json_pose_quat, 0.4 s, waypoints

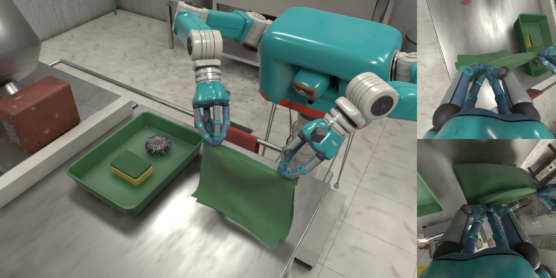R 670 -48 159, 51 46 -73, 39 63 67, 1, tips 0 -8 124, 8 0 125, 0 6 127, -8 0 125. L 672 125 159, 52 -46 -72, 39 -63 67, 0, tips 0 5 124, 9 0 124, 0 -9 124, -5 0 123. Camera 1172 270 672, -63 -42 -65, -55 83 0
{"right": {"position": [0.670, -0.048, 0.159], "rotation": [0.181, 0.288, 0.884, 0.319], "gripper": 0.001, "thumb": [0.000, -0.008, 0.124], "index": [0.008, 0.000, 0.125], "middle": [0.000, 0.006, 0.127], "ring": [-0.008, 0.000, 0.125]}, "left": {"position": [0.672, 0.125, 0.159], "rotation": [0.320, 0.882, 0.289, 0.189], "gripper": 0.000, "thumb": [0.000, 0.005, 0.124], "index": [0.009, 0.000, 0.124], "middle": [0.000, -0.009, 0.124], "ring": [-0.005, 0.000, 0.123]}}

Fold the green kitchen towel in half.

{"right": {"position": [0.713, -0.050, 0.197], "rotation": [0.240, 0.270, 0.870, 0.336], "gripper": 0.000, "thumb": [0.000, 0.016, 0.107], "index": [-0.027, 0.000, 0.095], "middle": [0.000, -0.033, 0.095], "ring": [0.028, 0.000, 0.096]}, "left": {"position": [0.714, 0.127, 0.197], "rotation": [0.336, 0.868, 0.270, 0.245], "thumb": [0.000, -0.019, 0.106], "index": [-0.023, 0.000, 0.097], "middle": [0.000, 0.024, 0.097], "ring": [0.024, 0.000, 0.098]}}
